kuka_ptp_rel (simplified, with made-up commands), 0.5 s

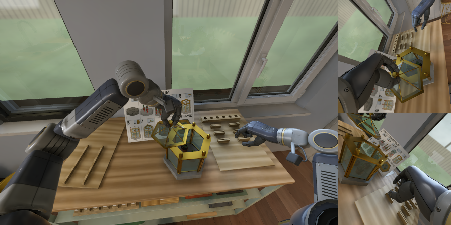R joints 92 42 -53 106 85 -86 -41, 422 -350 203, 28 20 -94, 76 54 35, 13, tips 15 27 124, 15 66 125, 7 43 74, -10 40 66, -21 40 59. L joints 15 82 -56 97 70 -90 21, 452 -46 308, -1 0 -100, -60 80 1, 12, tips 15 -31 124, 24 -58 125, 6 -59 125, -10 -43 56, -22 -42 51. Torso joints 580. Base. Camera 118 -9 650, 75 -7 -66, -9 -100 0

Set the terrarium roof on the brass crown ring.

R: PTP_REL {A1 0.03, A2 -0.10, A3 -0.08, A4 0.17, A5 -0.11, A6 0.02, A7 0.07}
R: GRIP(12.8)
L: PTP_REL {A1 -10.59, A2 -0.08, A3 -5.02, A4 -10.54, A5 -2.70, A6 7.68, A7 -3.93}
L: GRIP(0.0)
